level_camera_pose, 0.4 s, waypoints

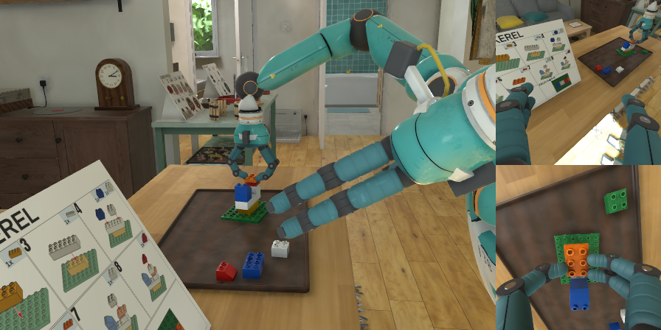R 3 341 1083, 1 100 0, 94 -1 -35, 25, tips 0 -23 130, 12 19 131, -12 19 131. L 85 142 397, -55 58 60, 74 2 67, 126, tips 0 75 145, 12 -74 147, -12 -74 147. Base. Camera 423, -1 27 96, 100 3 0
R501585521501600500594499465025t500500500i500500500m500500500 L521535349445558560574502567126t500500500i500500500m500500500 B500500500

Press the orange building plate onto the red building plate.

R501589521501600500594499465010t500510495i500493496m500492496
